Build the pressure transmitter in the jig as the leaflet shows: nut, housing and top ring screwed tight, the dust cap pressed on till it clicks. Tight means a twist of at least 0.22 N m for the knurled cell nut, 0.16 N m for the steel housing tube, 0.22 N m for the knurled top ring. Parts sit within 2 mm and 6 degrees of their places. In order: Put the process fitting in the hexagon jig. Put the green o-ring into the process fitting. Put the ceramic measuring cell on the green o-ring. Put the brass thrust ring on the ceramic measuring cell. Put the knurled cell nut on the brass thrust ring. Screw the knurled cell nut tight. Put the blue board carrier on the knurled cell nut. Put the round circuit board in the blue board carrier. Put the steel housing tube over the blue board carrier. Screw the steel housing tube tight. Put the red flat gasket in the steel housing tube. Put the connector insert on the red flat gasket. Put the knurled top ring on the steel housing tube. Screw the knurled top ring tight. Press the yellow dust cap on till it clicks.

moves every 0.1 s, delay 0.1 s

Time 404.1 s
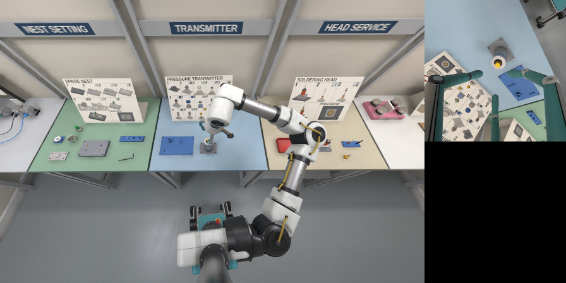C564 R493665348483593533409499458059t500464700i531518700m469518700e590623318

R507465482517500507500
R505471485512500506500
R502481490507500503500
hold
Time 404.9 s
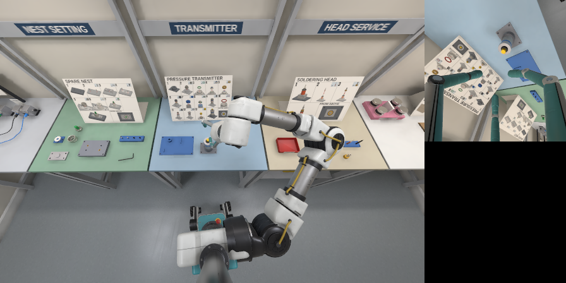C564 R495652343476582551409500458059t500464700i531518700m469518700e595619313

hold
hold
hold
hold
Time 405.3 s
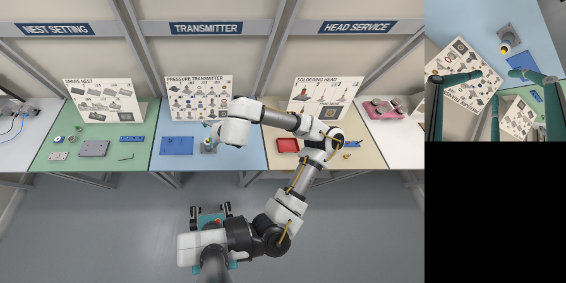C564 R495652343476583551409500458059t500464700i531518700m469518700e595619313

hold
hold
hold
hold
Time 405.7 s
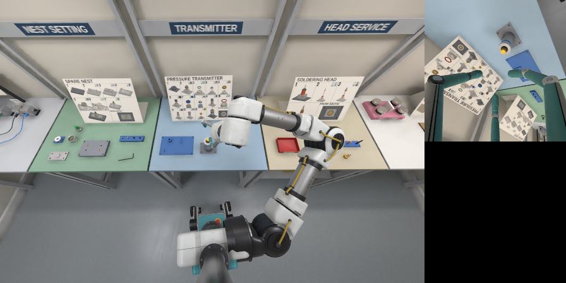C564 R495652343476583551409500458059t500464700i531518700m469518700e595619313

done
